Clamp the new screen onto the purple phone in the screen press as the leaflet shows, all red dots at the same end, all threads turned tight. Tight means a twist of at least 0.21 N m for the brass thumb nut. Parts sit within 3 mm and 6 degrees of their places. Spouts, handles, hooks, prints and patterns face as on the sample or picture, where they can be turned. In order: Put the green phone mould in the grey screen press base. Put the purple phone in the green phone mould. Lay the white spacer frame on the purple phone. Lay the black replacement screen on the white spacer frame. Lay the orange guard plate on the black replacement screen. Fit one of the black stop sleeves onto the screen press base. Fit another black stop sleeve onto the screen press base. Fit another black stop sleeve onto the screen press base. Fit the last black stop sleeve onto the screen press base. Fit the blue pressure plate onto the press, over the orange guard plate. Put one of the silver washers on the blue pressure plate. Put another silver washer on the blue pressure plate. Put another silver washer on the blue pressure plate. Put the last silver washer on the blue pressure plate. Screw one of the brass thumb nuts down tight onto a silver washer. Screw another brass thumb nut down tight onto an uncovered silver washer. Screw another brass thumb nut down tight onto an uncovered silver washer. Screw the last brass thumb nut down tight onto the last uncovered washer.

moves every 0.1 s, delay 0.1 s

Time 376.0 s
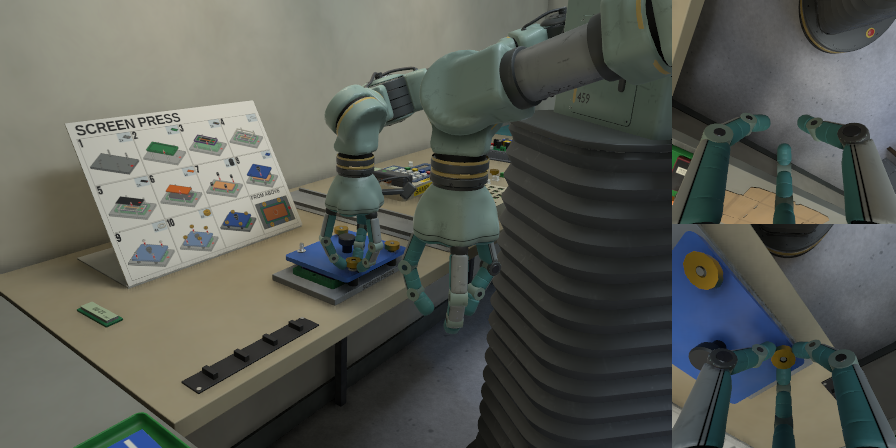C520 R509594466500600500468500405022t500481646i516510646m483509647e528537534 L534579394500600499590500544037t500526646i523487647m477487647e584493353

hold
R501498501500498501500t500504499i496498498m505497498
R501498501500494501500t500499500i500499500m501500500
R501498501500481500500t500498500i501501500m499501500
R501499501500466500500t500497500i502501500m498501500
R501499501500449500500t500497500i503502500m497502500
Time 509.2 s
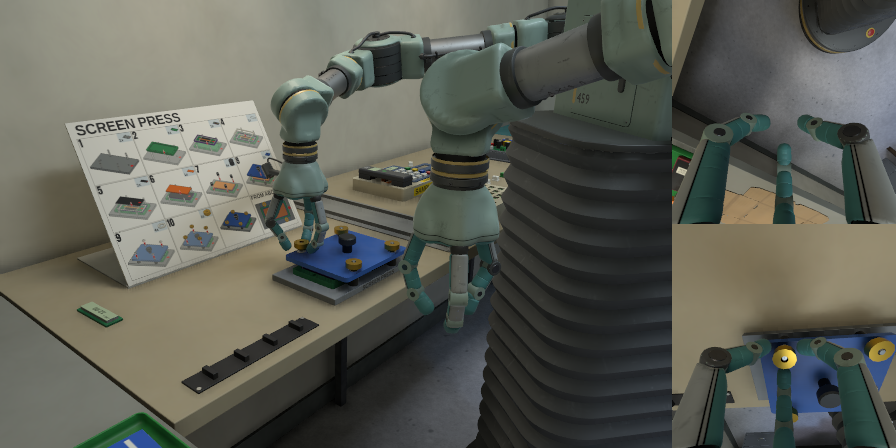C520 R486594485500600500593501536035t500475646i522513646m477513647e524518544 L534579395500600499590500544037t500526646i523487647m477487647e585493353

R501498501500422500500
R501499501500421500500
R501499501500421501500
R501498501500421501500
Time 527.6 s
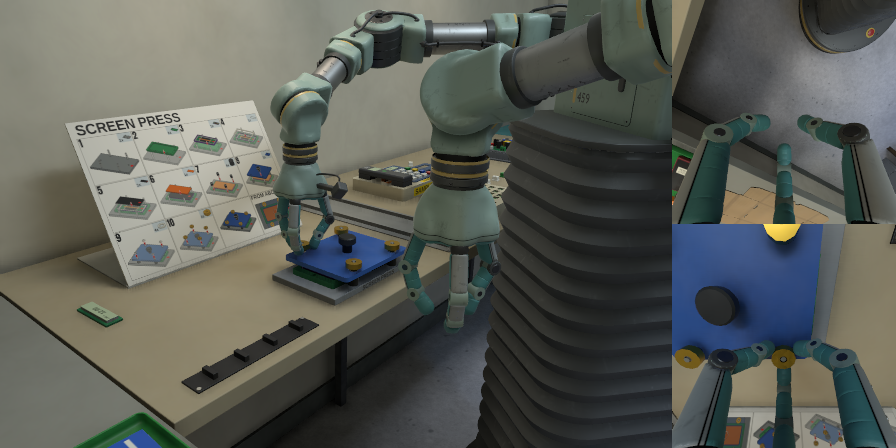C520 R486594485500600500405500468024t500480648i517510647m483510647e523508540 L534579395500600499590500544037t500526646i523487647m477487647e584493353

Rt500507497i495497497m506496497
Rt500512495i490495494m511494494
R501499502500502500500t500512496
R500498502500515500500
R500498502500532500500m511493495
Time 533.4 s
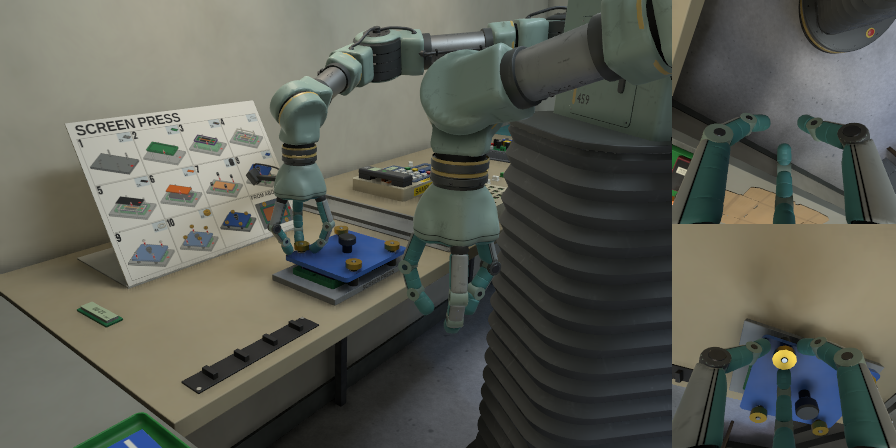C520 R486595485500600500562500578035t500474647i522513647m478513646e524515542 L534579395500600499590500544037t500526646i523487647m477487647e585493353

R501498501500421501500
R501499501500422500500
R501499502501422500500
R501499501500422500500
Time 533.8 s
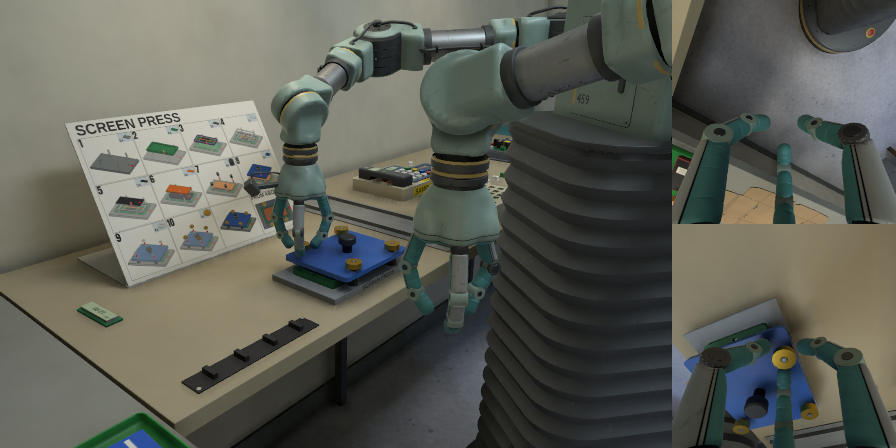C520 R486595485500600500492500600035t500474647i522513647m478513646e523513542 L534579395500600499590500544037t500526646i523487647m477487647e585493353

R501499501500421500500
R501499501500421500500
R501498501500421501500
R501498501500423501500
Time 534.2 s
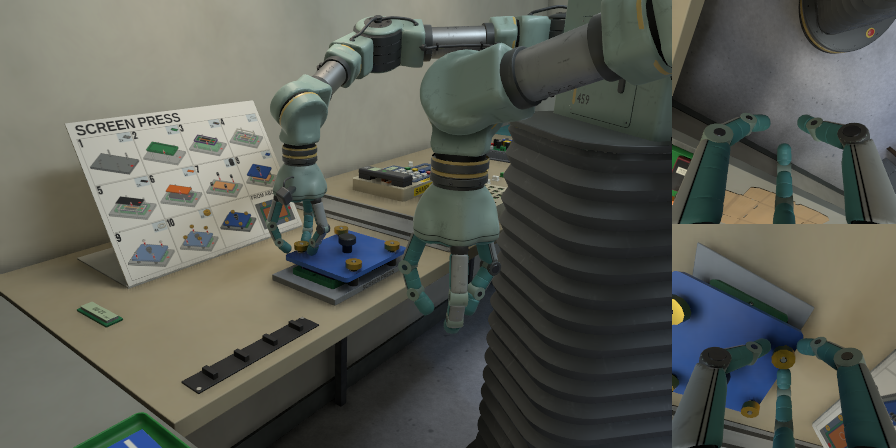C520 R486595485500600500414500551035t500474647i522513647m478513646e523510541 L534579395500600499590500544037t500526646i523487647m477487647e585493353

R502498501500430500500
R501499501500440500500
R501499501500459500500
hold
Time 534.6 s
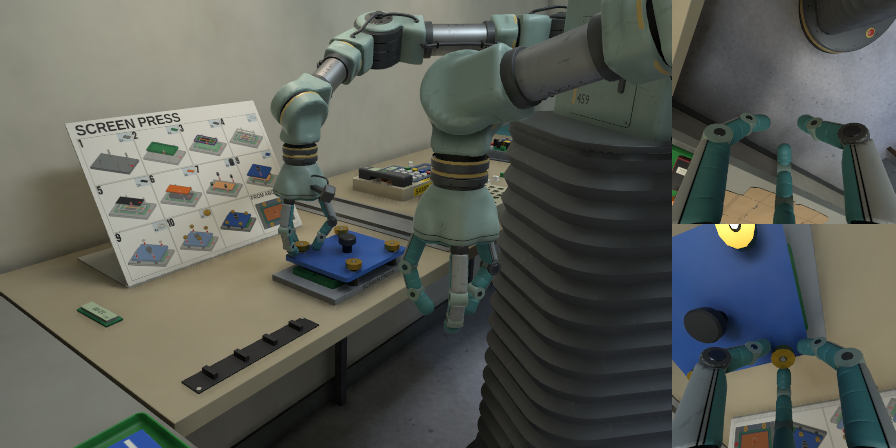C520 R486595485500600500402500480035t500474647i522513647m478513646e523509540 L534579395500600499590500544037t500526646i523487647m477487647e585493353

hold
hold
hold
hold
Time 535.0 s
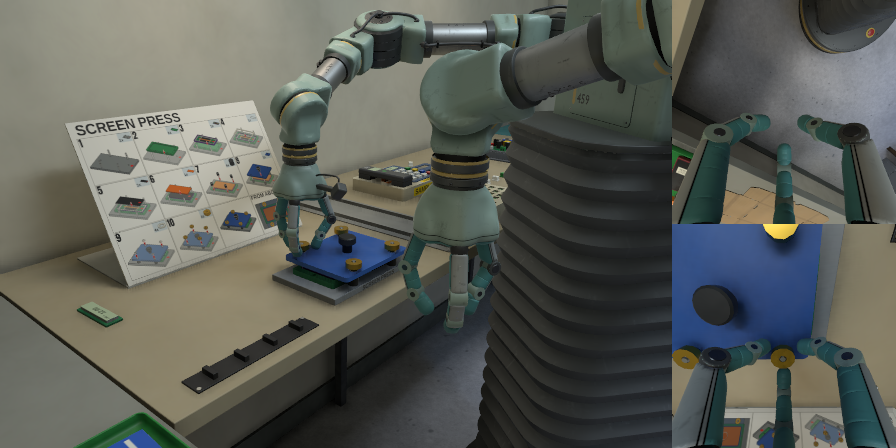C520 R486595485500600500405500468035t500474647i522513647m478513646e523509540 L534579395500600499590500544037t500526646i523487647m477487647e585493353

Rt500504500i496498500m503498500
Rt500505500i495497500m504498500
Rt500505500i495497500m504498500
Rt500505500i495497500m504498500
Rt500500499i495497500m504498500
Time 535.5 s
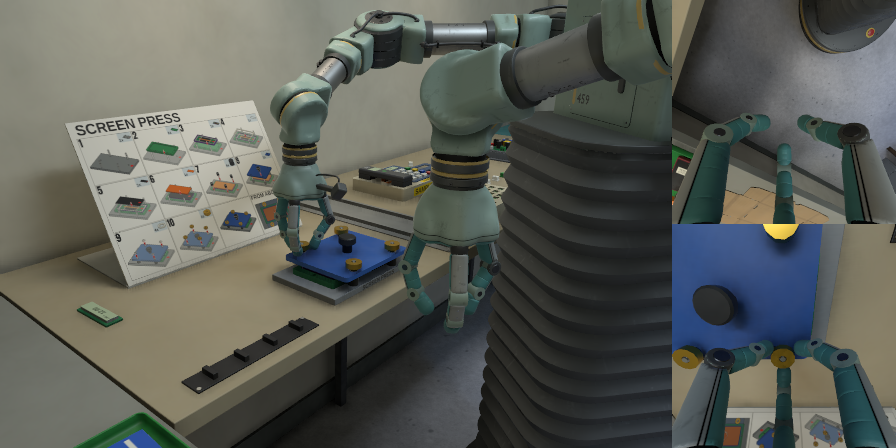C520 R486595485500600500405500468026t500478647i518510647m481511646e523509540 L534579395500600499590500544037t500526646i523487647m477487647e585493353

Rt500499499i495497499m504498500
Rt500505499i496498498m503498499
Rt500511496i490494494m509495495
Rt500516494i484491490m515492491
Rt500516493i482490489m517490490
R501498502500502500500
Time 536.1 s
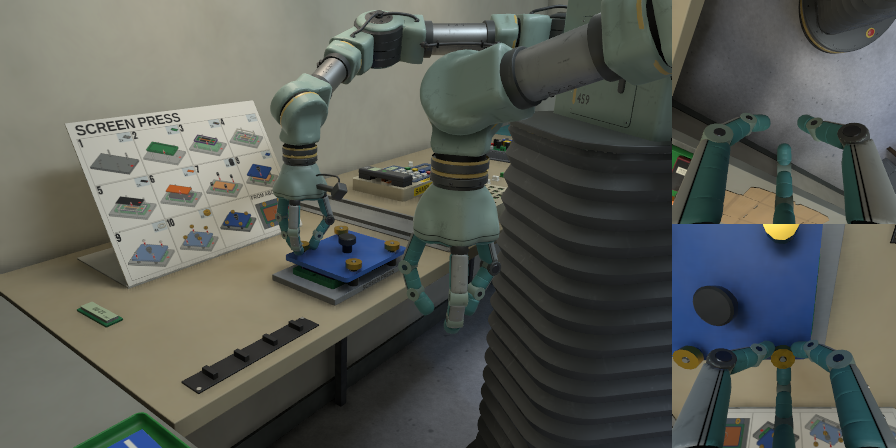C520 R486595485500600500405500468021t500480647i515509646m484509646e523509540 L534579395500600499590500544037t500526646i523487647m477487647e585493353

R501498502500513500500m516491491
R501498502500528500500
R501498502500545500500
R501498502500557500500e500509500 Le497502501
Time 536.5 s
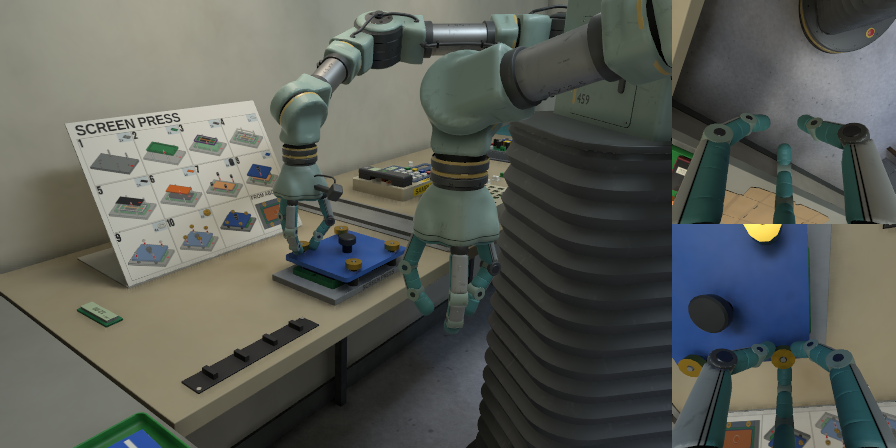C520 R486595485500600500400500491021t500480646i516507646m485510646e523509540 L534579394500600499590500544037t500526646i523487647m477487647e585493353

R501498501500564500500
R501498501500568500500i481492490m515488491
R501498501500569500500
R501498501500570500500
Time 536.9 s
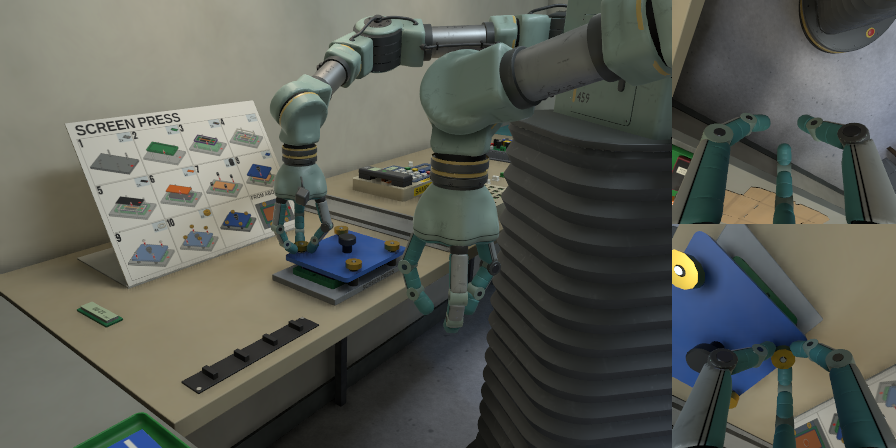C520 R486595485500600500418500557021t500481646i516508646m484510646e523511541 L534579395500600499590500544037t500526646i523487647m477487647e585494353

R501498501500570500500
R501498501500570500500
R501498501500569501500
R501498501499569501500
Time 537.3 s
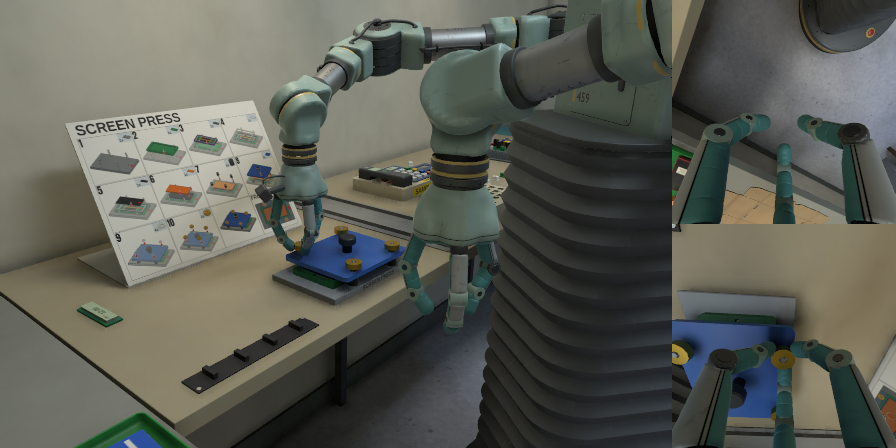C520 R486595485500600500471500596021t500481646i515508646m484510646e523513541 L534579395500600499590500544037t500526646i523487647m477487647e585494353

R501498501499569501500
R501498501499570500500i481492490m515487490
R501498501500570500500
R501498501500570500500
